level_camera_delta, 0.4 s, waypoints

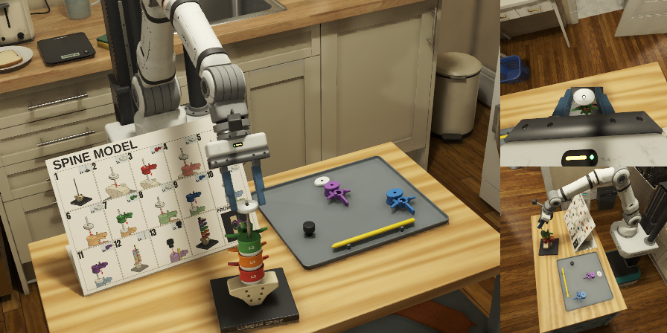R -51 784 1093, 15 82 -54, -97 1 -26, 42. Base. Camera 1893, -3 54 84, 100 6 0

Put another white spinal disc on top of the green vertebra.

R500550500500500500490
